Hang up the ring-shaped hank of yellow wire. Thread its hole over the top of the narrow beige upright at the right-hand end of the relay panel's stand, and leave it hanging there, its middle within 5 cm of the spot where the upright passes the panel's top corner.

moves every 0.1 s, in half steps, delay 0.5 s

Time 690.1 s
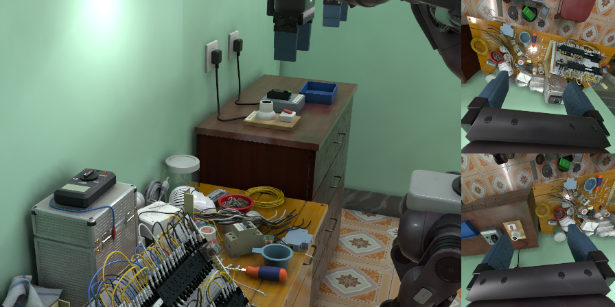C521 R563556614499600500466500406094e559520700 L528555519499600501466500406094e588522457

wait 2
Le497520498
Le491532499
Le487536501
Le490532501
Le489532502
Le489534502
Le490536501
Le489534502
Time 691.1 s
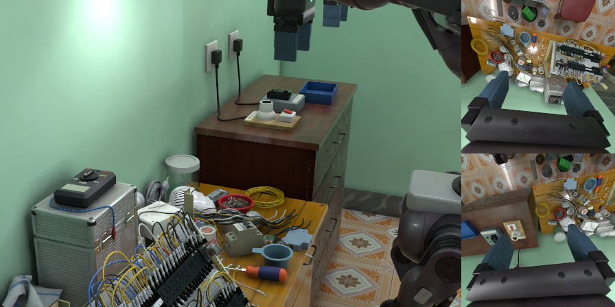C521 R563556614499600500466500406094e559520700 L528555519500600501466500406094e587525457

Le489532502
Le486538507
Le487542506
L501510506500504500460
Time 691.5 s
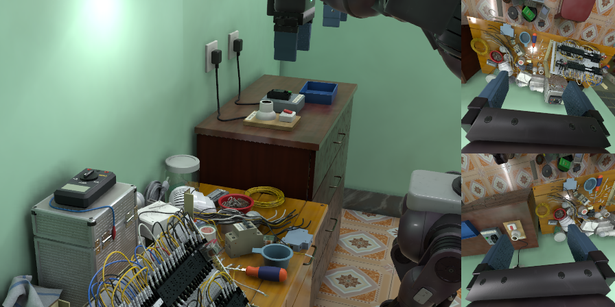C521 R563556614499600500466500406094e559520700 L528555519499600501466500406094e585532457

L505540515500514500460
L502572530500524500460
L500590540500530500500
L504592545500534500465
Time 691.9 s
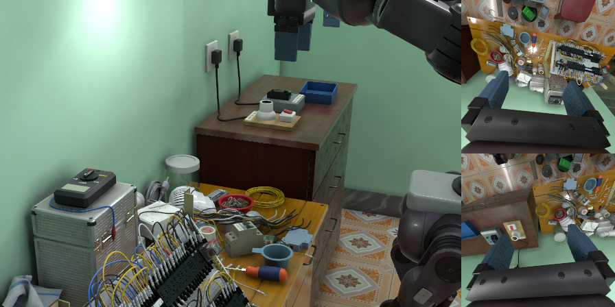C521 R563556614499600500466500406094e559521700 L528556519500600501466500406094e583540458

L507592552500536500500
L505592555502534501500
L503590559502534501500
L504582557502532501500
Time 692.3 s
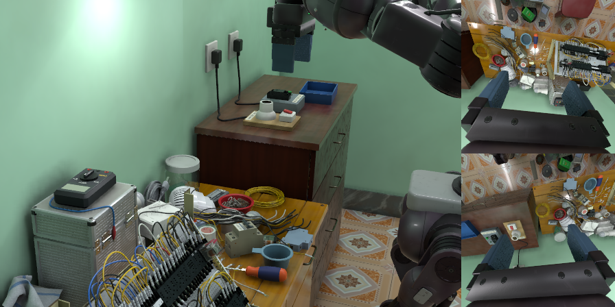C521 R563556614499600500466500406094e559520700 L528564522500600500457500410087e582543459

L505562548502526501500e444450528
L502546537502520501500e452462526
L503540533500518500500e461504520
L502544534500518500500
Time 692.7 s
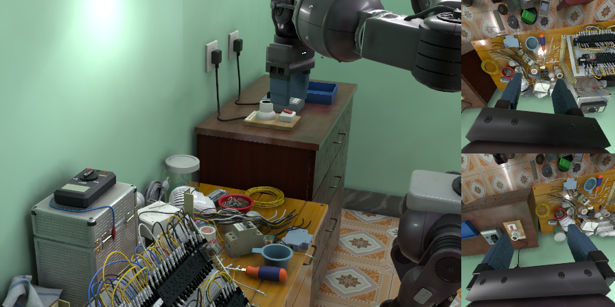C521 R563556614499600500466500406094e559520700 L529583533500600500436500423052e577541460

L502550544503522499500
L505556551502526501500
L503564562500528500500
L505570570500532500500
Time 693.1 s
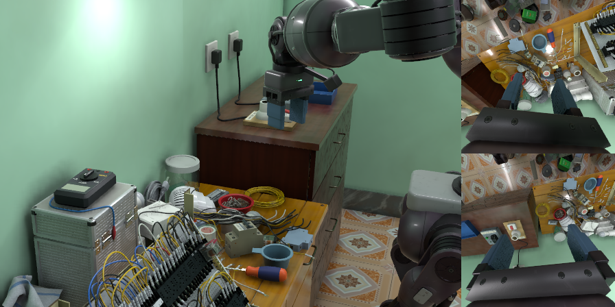C521 R563556614499600500466500406094e559520700 L530597543500600500423500436052e565532466

L507572578500534500500
L507572581500536500500
L508570584500534500500
L508568584500534500500
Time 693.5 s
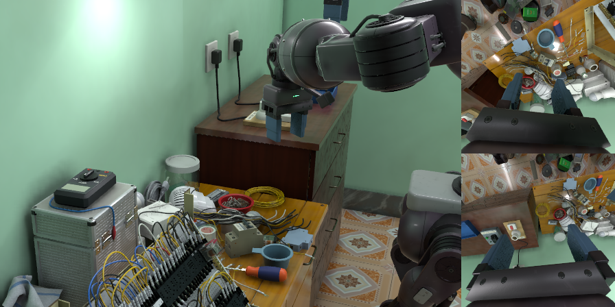C521 R563556614499600500466500406094e559520700 L531608552500600501414500450052e559548470

L509564586500534500500
L508562588502534501500
L508562588502534501500
L508560588500534500500
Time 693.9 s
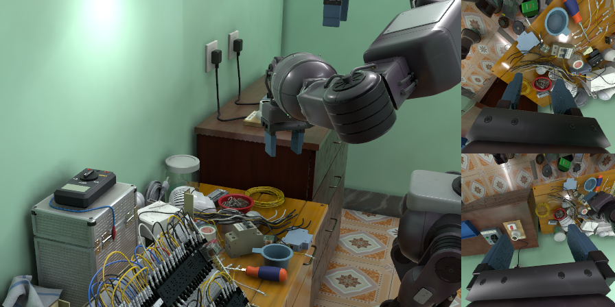C521 R563556614499600500466500406094e559520700 L532623567500600500404500472052e552571483

L506558590500534500500
L506558590500532500500
L507552581500530500500
L507542566502524501500
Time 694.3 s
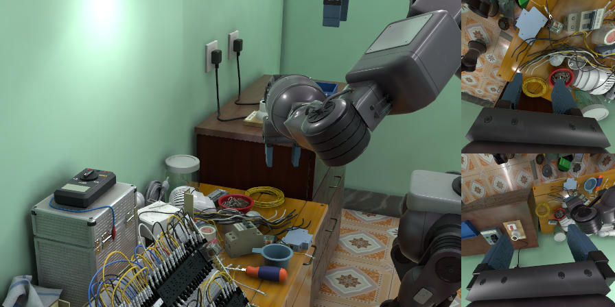C521 R563556614499600500466500406094e559520700 L533637586500600500400500497052e547587500

L504528545502516501500
L503514521
L500502504500502500500
hold
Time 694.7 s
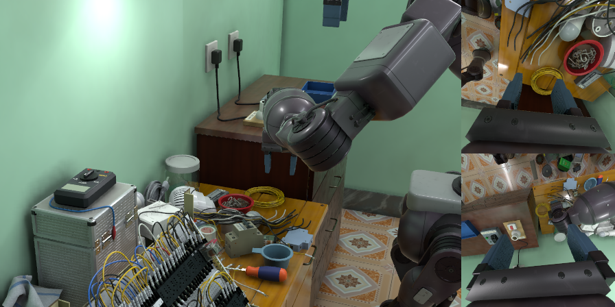C521 R563556614499600500466500406094e559520700 L534649605500600500402500521052e543597518

hold
hold
L504524512
L506548523
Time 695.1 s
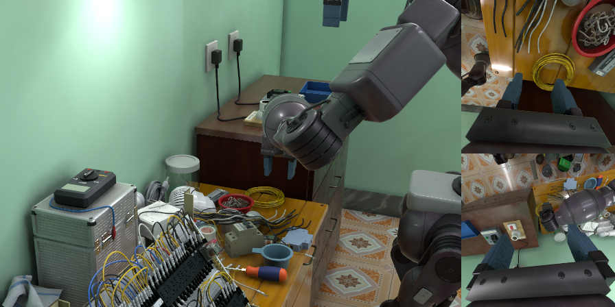C521 R563556614499600500466500406094e559520700 L535656615500600500406500534052e542600529

L509562530
L505562529
L505562522
L506558513
L503548507
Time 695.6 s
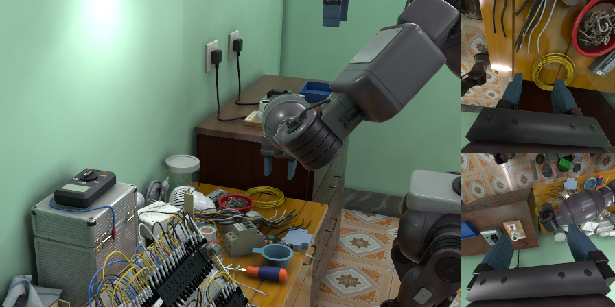C521 R563556614499600500466500406094e559520700 L535657616500600500406500534052e543601529

L501538503
L500522500
hold
hold
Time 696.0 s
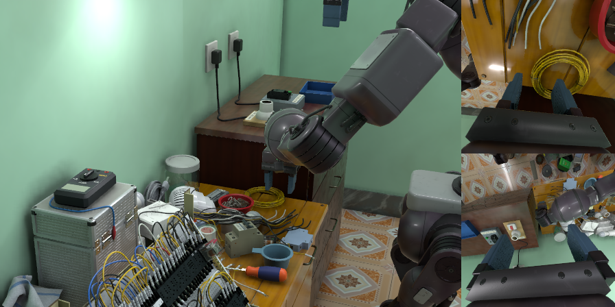C521 R563556614499600500466500406094e559520699 L537671621500600500406500534052e546606537

L499498502503500499460
L500500500501500498460
L500500500500500500460
hold
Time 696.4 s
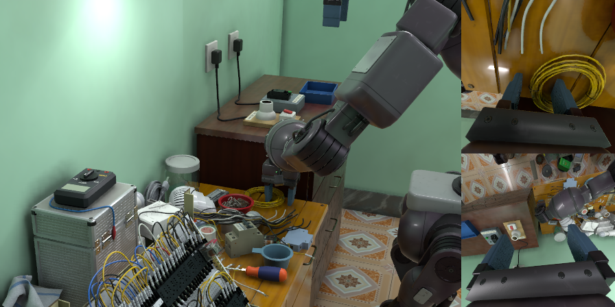C521 R563556614499600500466500406094e559520700 L537679622500600500406500534052e549608539

hold
L500500500500500500460
L500500500500500500472
hold
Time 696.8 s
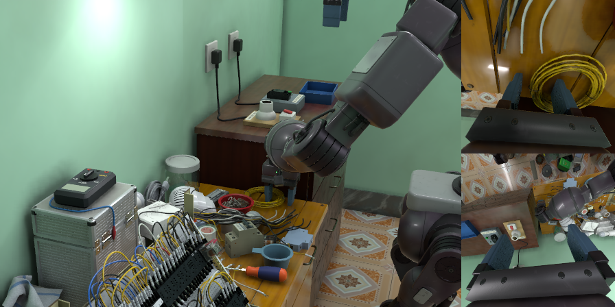C521 R563556614499600500466500406094e559520700 L537679622500600501406500534052e549608539

hold
hold
hold
hold
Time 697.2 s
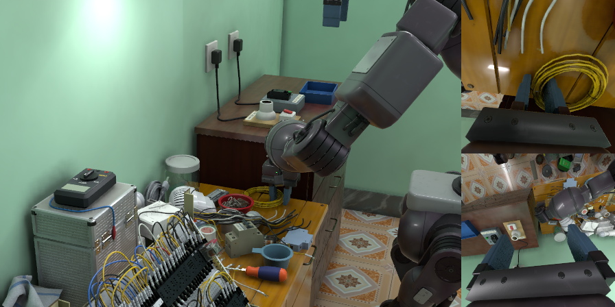C521 R563556614499600500466500406094e559520700 L537679622500600500406500534026e549608539

L499472502
L501440503
L497412498499496502500
L494404487499492502500
L482408469497484505500
L473422449496474507500
L466442435495468508500
L463460428496466509500
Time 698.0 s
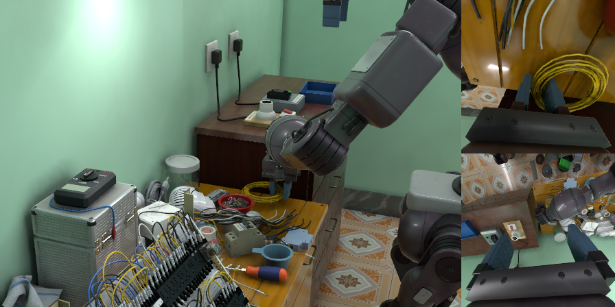C521 R562556614499600500466500406094e559520700 L537673623500600501406500534026e547607538

L459472426495464511500
L460474425495464511500e502474442
L462472426495466511500e501472443
L462472426494466510500e504472446
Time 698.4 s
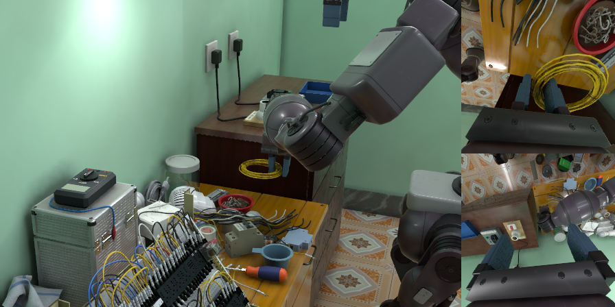C521 R563556614499600500466500406094e559520700 L534654616497600499403497523026e543602530

L462474426494464510500
L462474426495464511500
L464474427495464511500
L462472426495464511500
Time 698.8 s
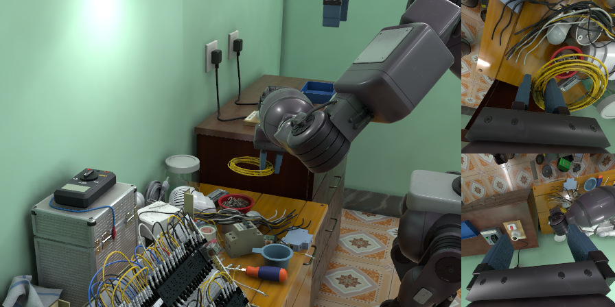C521 R563556614499600500466500406094e559520700 L526647601490599494401490497026e544597518

L462472426494466510500
L465472425494466510500
L464472427495466511500
L464474427495464511500
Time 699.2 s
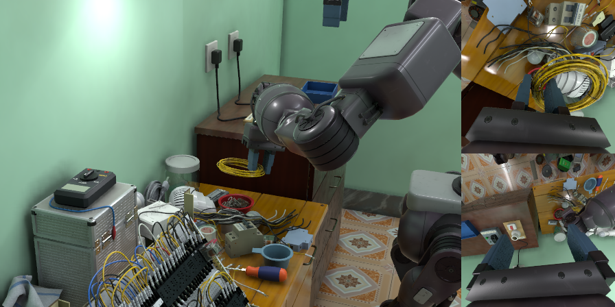C521 R563556614499600500466500406094e559520700 L518641585485598487405483473026e545591507

L463474424495464511500
L463472424494464510500
L465472425494466510500
L464472427495466511500
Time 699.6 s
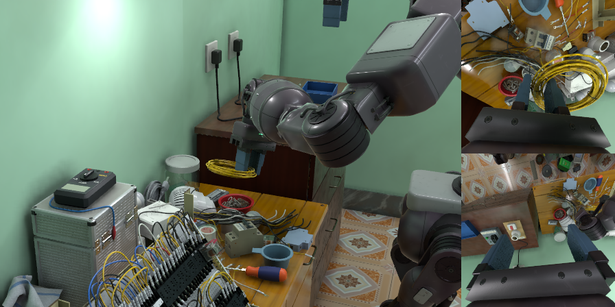C521 R563556614499600500466500406094e559520700 L511635570483596480417475450026e548585497

L466474428495466511500e506466473
L467474433494468510500
L472478444495474508500
L480482456496480507500
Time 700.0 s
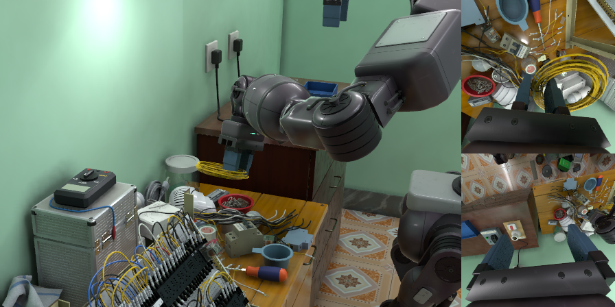C521 R563556614499600500466500406094e559520700 L503630554482594472435467432026e550579489

L490490475498488503500
L495496492
hold
hold
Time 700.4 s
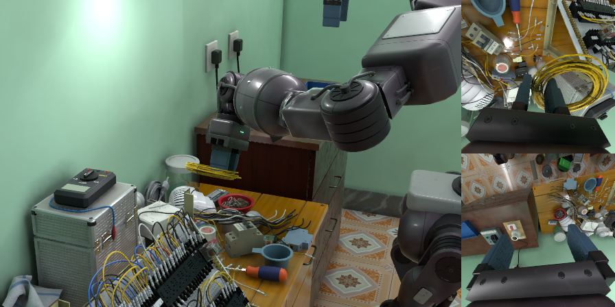C521 R563556614499600500466500406094e559520700 L496624539483592464456460419026e552573483

L487510480496500502500
L474520459492500505500
L468532453488500504500
L471538460487500506500
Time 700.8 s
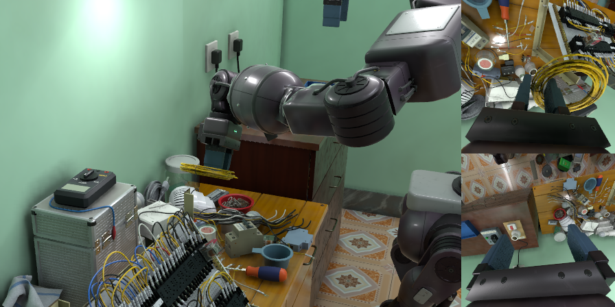C521 R563556614499600500466500406094e559520700 L493622533484591461465458416026e553570482

L481544474486500507500
L491546485486500507500
L497546493484500506500
L499546497486500507500
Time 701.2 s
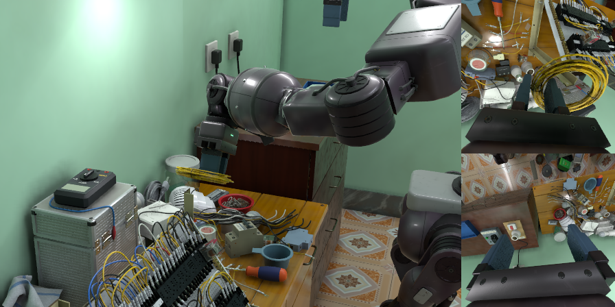C521 R563556614499600500466500406094e559520700 L491624529483590459466455417026e553570481

L498542499487500506500
L500536500490502505500
L500520500
hold
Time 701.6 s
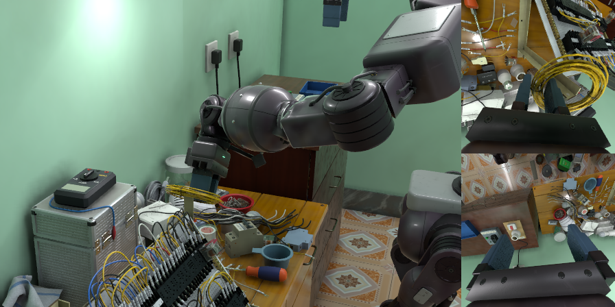C521 R563556614499600500466500406094e559520700 L486633522480584450468446422026e553573483

hold
hold
L500500500498500499513
hold
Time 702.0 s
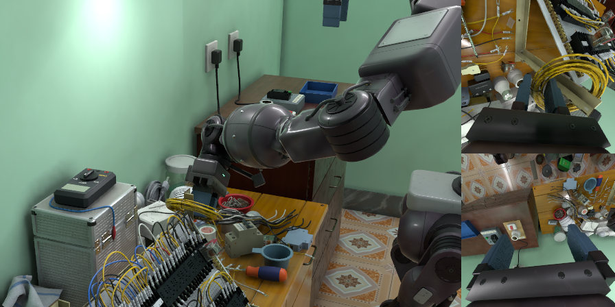C521 R563556614499600500466500406094e559520700 L486642522476578442470438428026e552579487

L500500500
hold
L502498501
L505486510
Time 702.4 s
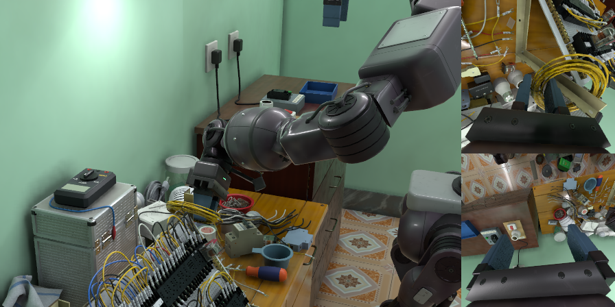C521 R563556614499600500466500406094e559520700 L486643522476578442470437428026e553580487

L509468523
L514450537
L519438548500498500540
L521432552500498500540e483486508
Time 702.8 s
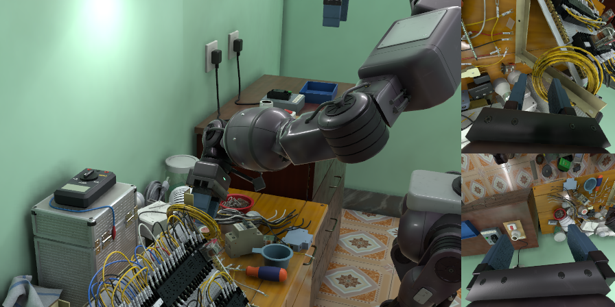C521 R563556614499600500466500406094e559520700 L486643522476577441470437429039e552580488

L521432552500500500540
L518440545500500500540
L515454536501500498540e480486509
L507474519500500500531e485484505
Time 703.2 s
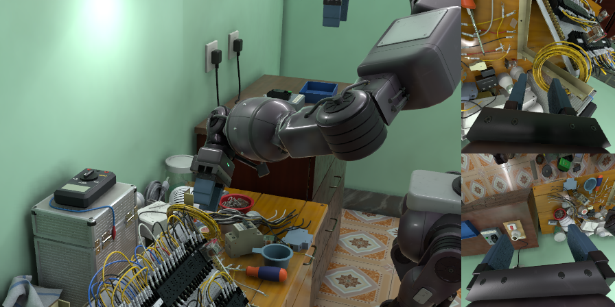C521 R563556614499600500466500406094e559520700 L488635528476577442470437429039e552579488

L503490507
hold
hold
hold
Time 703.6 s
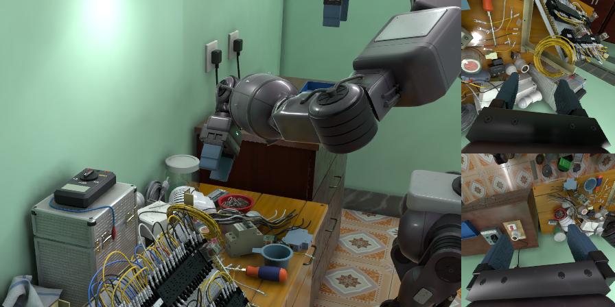C521 R563556614499600500466500406094e559520700 L493622538476578442470437428070e548576490

hold
hold
hold
hold
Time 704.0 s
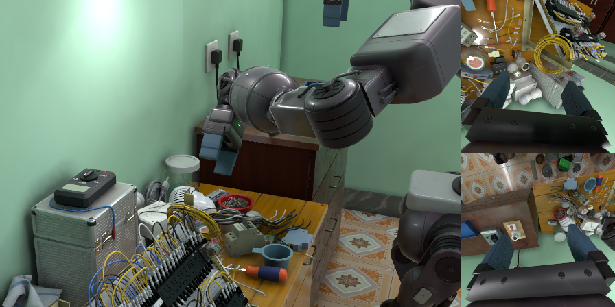C521 R563556614499600500466500406094e559520700 L493620539476577442471437428094e546575490

hold
hold
hold
hold
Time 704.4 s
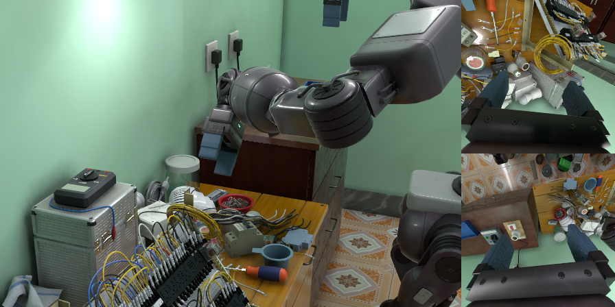C521 R563556614499600500466500406094e559520700 L493620539476577442471437428094e546575490

hold
hold
hold
hold
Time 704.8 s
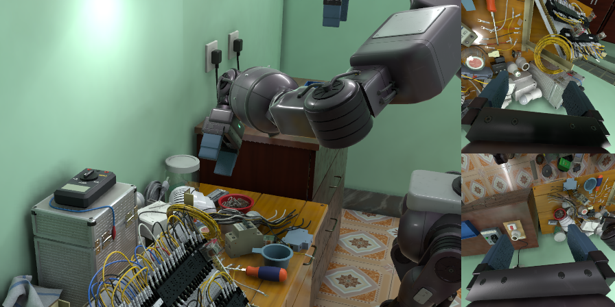C521 R563556614499600500466500406094e559520700 L493620539476577442471437428094e546575490

hold
hold
hold
hold
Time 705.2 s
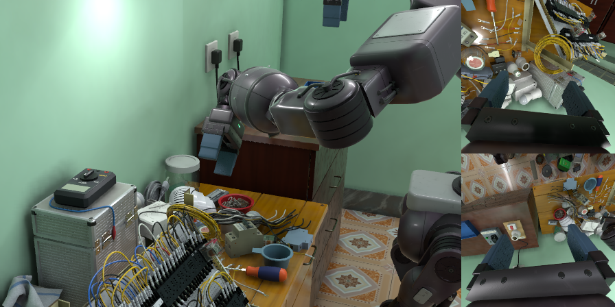C521 R563556614499600500466500406094e559520700 L493620539476577442471437428094e546575490

done
